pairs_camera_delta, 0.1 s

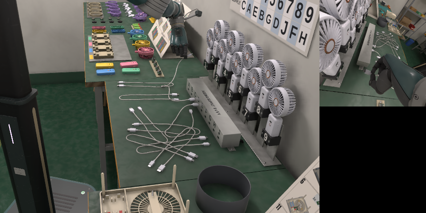R 117 -220 1466, 18 83 53, -3 55 -84, 0, tips 16 38 107, 19 51 109, 7 45 63, -10 44 55, -22 42 50. Base. Camera 1470, 4 -86 -51

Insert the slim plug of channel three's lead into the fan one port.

position x=+6 y=+0 z=+1 rotation rx=-0.6 ry=-0.3 rz=+0.4 grip=+1 thumb thumb_x=+2 thumb_y=+7 thumb_z=-4 index index_x=+1 index_y=-7 index_z=-4 middle middle_x=+0 middle_y=+0 middle_z=+0 ring ring_x=+0 ring_y=+0 ring_z=+0 little little_x=+0 little_y=+0 little_z=+0
